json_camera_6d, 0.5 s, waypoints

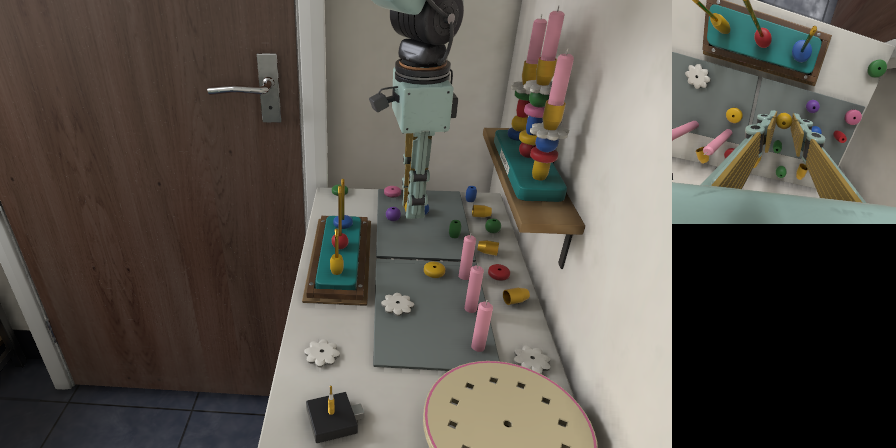R 148 -44 1009, 2 84 55, -5 -55 84, 30. Base. Camera 599, -1 -84 -54
{"arm": {"position": [0.148, -0.044, 1.009], "rotation": [-0.998, 0.047, -0.030, -0.051, -0.546, 0.836], "gripper": 0.030}, "base": [0.000, 0.000, 0.000]}

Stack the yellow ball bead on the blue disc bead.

{"arm": {"position": [0.016, -0.120, 0.971], "rotation": [-0.999, 0.035, -0.039, -0.052, -0.540, 0.840], "gripper": 0.024}, "base": [0.000, 0.000, 0.000]}
